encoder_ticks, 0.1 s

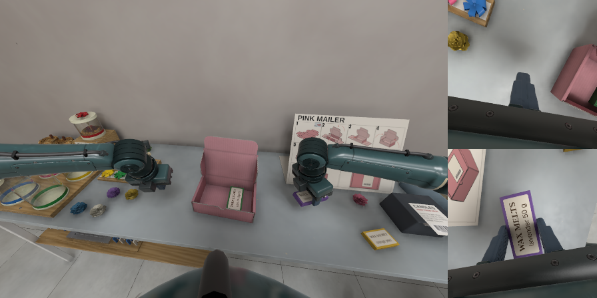R joints 82 58 -93 119 68 -99 139, 402 -301 101, 7 -34 -94, -98 -21 0, 47. L joints 99 51 -111 121 68 -69 76, 449 195 114, 34 0 -94, 0 -100 0, 0. Torso joints 385. Base. Camera 116 -4 526, 79 -3 -61, -4 -100 0
2979,2709,987,3406,2821,921,3632,47,3180,2629,782,3429,2819,1261,2910,0,385,0,0,2048

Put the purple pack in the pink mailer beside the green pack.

2986,2632,982,3484,2819,894,3651,45,3179,2629,781,3429,2818,1262,2910,0,386,0,0,2048
